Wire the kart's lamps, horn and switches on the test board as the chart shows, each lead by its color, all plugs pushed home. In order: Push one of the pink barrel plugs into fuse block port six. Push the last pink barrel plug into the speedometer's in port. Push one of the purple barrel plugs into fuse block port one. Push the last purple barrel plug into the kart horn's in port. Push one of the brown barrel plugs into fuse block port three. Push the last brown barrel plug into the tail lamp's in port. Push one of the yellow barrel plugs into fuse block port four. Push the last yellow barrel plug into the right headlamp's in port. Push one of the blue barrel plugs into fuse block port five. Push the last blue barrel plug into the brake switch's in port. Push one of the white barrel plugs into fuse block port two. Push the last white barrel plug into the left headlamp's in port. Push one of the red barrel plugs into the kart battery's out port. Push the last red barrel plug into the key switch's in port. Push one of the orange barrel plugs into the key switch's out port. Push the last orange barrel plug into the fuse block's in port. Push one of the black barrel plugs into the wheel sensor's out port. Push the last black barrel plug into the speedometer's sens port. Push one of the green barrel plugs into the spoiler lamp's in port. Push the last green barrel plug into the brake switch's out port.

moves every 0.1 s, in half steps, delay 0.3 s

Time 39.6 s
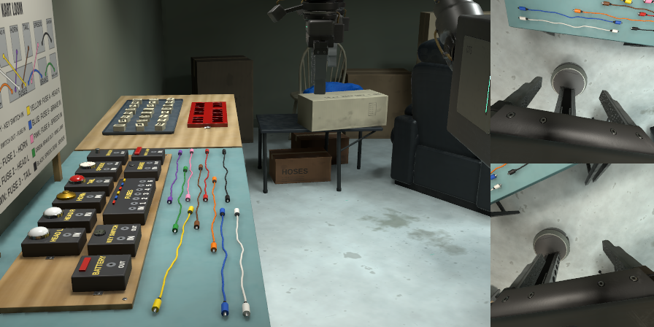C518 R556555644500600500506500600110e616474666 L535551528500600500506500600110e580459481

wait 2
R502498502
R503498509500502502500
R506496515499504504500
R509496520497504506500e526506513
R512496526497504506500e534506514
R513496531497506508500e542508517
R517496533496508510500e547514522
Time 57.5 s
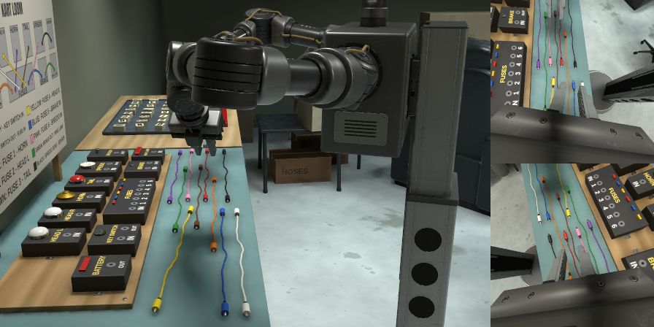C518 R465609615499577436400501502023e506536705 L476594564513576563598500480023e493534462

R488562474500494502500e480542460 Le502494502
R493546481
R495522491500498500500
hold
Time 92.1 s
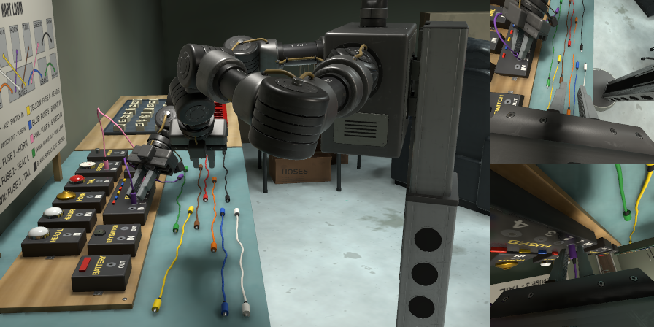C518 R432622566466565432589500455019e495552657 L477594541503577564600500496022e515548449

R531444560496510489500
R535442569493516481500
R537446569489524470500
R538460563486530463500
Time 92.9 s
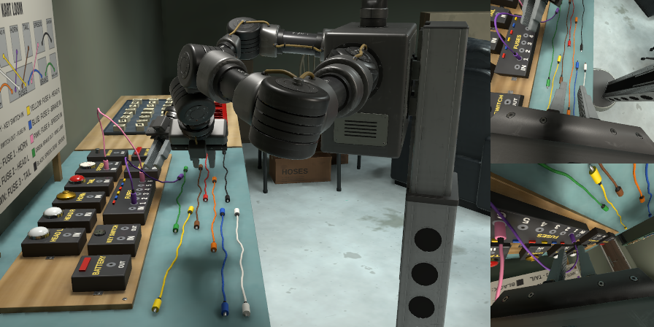C518 R443607585467566433577478440023e498539683 L477594541503577564600500496022e515548449

R538492551484540451500 L481510556500508500500
R538492553484542451500 L470512580500510500500e413456544
R538490553484542453500 L465518602500512500500e392452563
R536492553486542453500 L459516609500512500500e385458578
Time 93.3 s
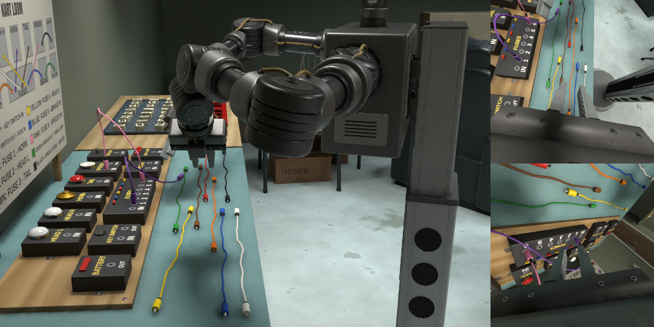C518 R450604595469568433546449427023e502541695 L475594544504577564600500494022e509545451

R538490553486542453500 L460520617502514500500e385466592
R536490553486544453500 L458518617502514500500e392474600
R533490554486544453500 L458518615502514502500
R532488554486544453500 L460516617500514502500
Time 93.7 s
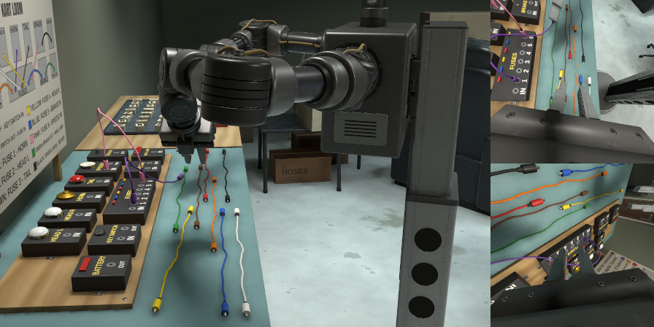C518 R458603605472570434506433426023e506542706 L469598563510577563599499486022e488537466

R531490556488544453500 L460518615500514502500
R531490556488544451500 L458518615502514500500
R531490556488544453500 L458518615502512500500e438504615
R532490554488544453500 L458518615502512500500e447502625
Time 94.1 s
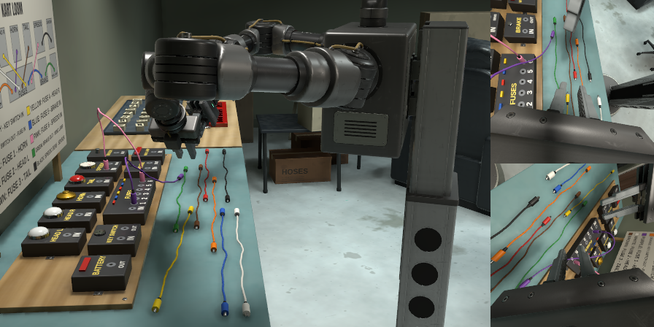C518 R464601615475571435464430438023e512543716 L461601586515577562597499476022e470534487

R533488554490546454500 L458518615500514502500
R531488556490546454500e536490539 L459520613500514502500
R531488556490546454500e538486537 L460526607500512502500
R531490556490546454500 L464536595502510500500
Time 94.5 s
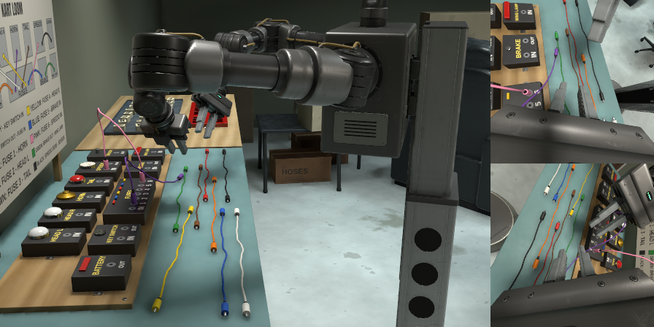C518 R470599626478573436428443460023e519543724 L454605608522577561595499467022e459535511

R531490556492546454500 L471548574502506500500
R530488554491546456500 L479552555502504500500
R530488552493546458500 L486546536500502502500
R529492545494540461500 L492532523
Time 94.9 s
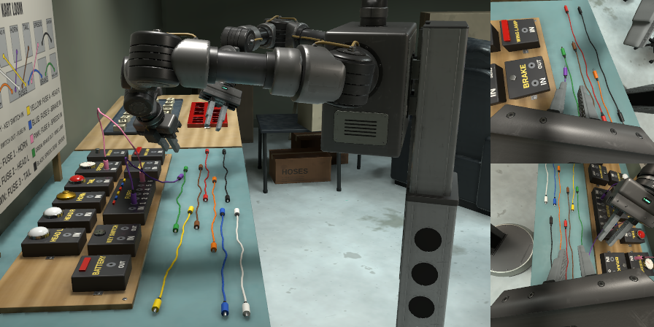C518 R477597637481575437406467490023e527541732 L447611628526577559591499460022e455539533

R521492534495530471500 L496516510
R512494522497520481500 L498506502
R506498511
R502500502501502496500
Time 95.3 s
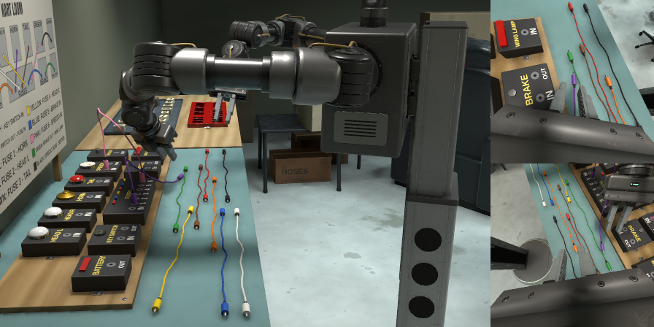C518 R482595646483577438402494519023e534540738 L444619635527577558591500458022e455544540

hold
hold
hold
L507508507500494500497
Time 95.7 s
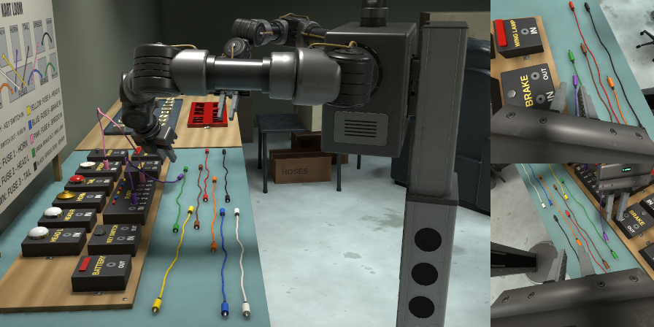C518 R483594648484577438403500526023e535540738 L444619634527577558591500458022e455544540

L514518514500486500500
L524536524500476500500
L528546529502470500500
L526552527502474500500
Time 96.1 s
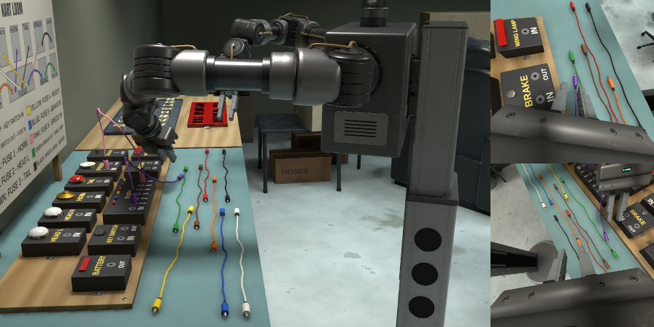C518 R483594648484577438403500525023e535540738 L445621636524577559592500462019e455546540

L517548521500480500500e503532509
L508536513500490500500
L501526508
L493514505
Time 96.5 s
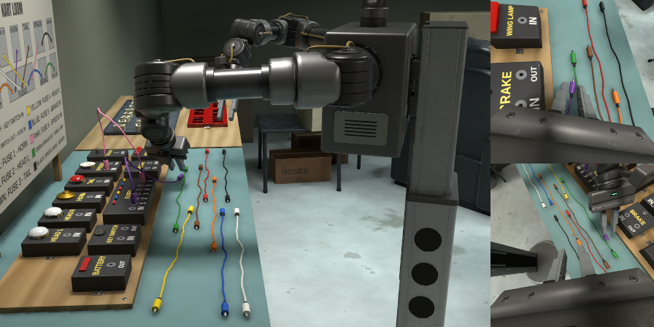C518 R483594648484577438403500525023e535540738 L450630641514576563598500478019e455554540

L487506504
L489504502
L494508501
hold
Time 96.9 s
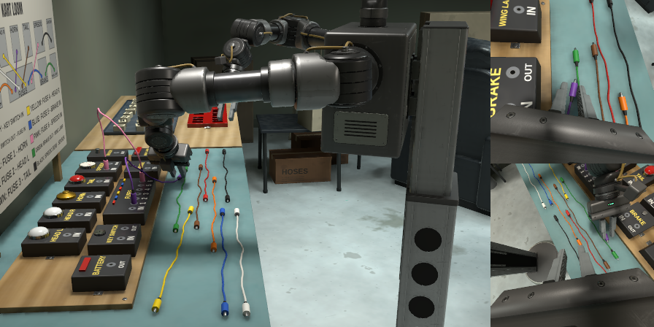C518 R483594648484577438403500525023e535540738 L449634642513576563598500480019e455556542

hold
hold
L500500498500500500480
hold
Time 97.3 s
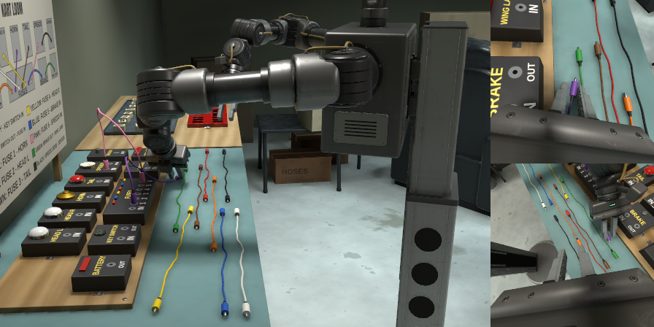C518 R483594648484577438403500525023e535540738 L448635642513576563598500480019e455557542

L500500500
hold
hold
hold
hold
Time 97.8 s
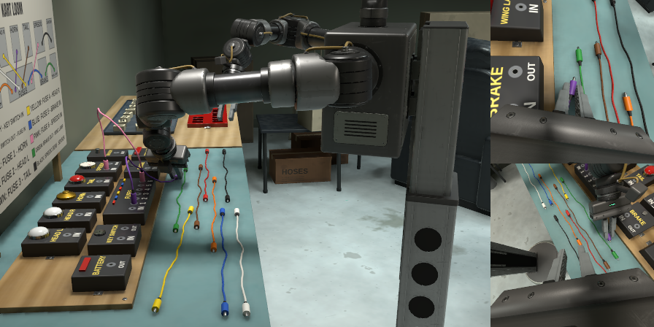C518 R483594648484577438403500525023e535540738 L448635642513576563598500480011e455557542

hold
L504486501502500502500
L508470499501500506500
L516444499502502514500
L523426494502504525500
L523418484504506537500
L517426470502506547500e502434466
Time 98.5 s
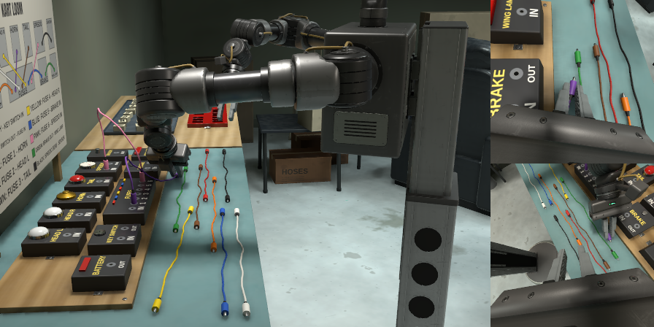C518 R483594648484577438403500525023e535540738 L449631642511576564598503480011e455554541

L513438458497506556500e505428472
L511446449490506561500
L509452445483506562500
L508454442478506561500
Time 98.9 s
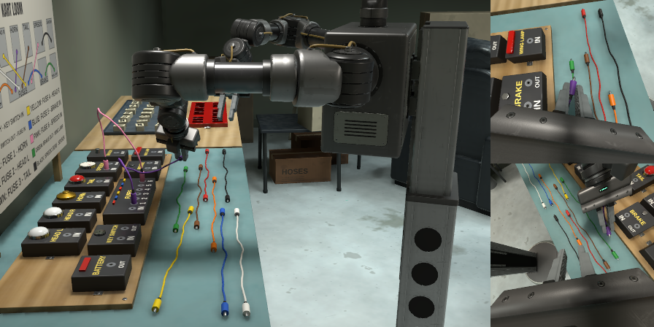C518 R483594648484577438403500525023e535540738 L453617638493576565593528477011e455541534

L506456440470504558500
L502456440462504555500
L492458440455504549500e540388600
L478464439452502547500e547396605
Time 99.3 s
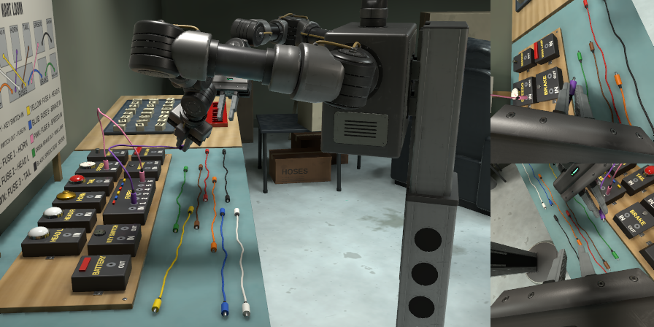C518 R483594648484577438403500525023e535540738 L454607627465574558573560468011e457527536

L462470439447500540500
L452472435441500535500
L446474434437500528500
L448476435436500522500e546452564
